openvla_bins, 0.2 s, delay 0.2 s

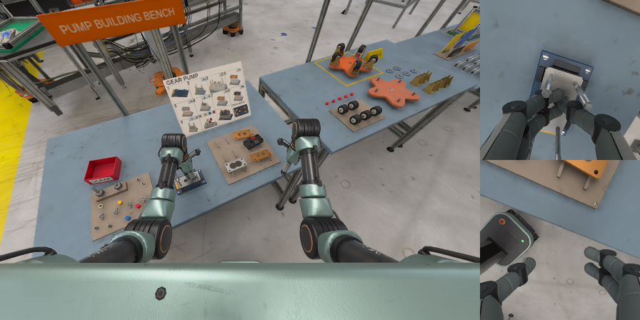R 209 32 766, 0 55 83, 63 -65 43, 63, tips 0 -40 145, 12 39 147, -12 40 146. L -228 74 829, 2 57 82, 66 61 -44, 0, tips 0 5 145, 12 -3 145, -12 -2 146. Base. Head 0 56. Camera 777, 0 -55 -83

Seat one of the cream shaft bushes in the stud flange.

128 128 128 128 128 128 128 128 128 128 128 128 128 128 128 128 128 133 135 128 128 128 0 128 129 128 128 128 128 128 127 128 128 128 128 128 128
